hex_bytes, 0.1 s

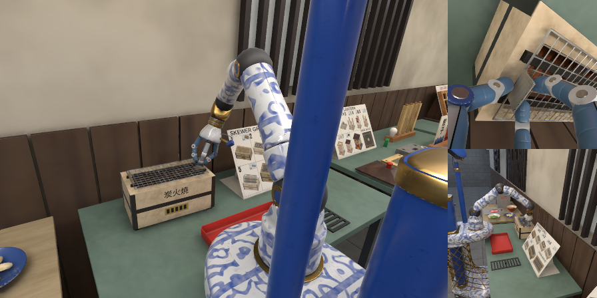R -71 447 940, -34 92 -19, -80 -39 -46, 25, tips 0 -20 147, 18 10 147, -18 10 147. Base. Camera 625, 2 38 92, 100 -5 0

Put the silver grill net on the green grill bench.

800800800800800800DAE8008408007BA7D87E58497D97E6800800800
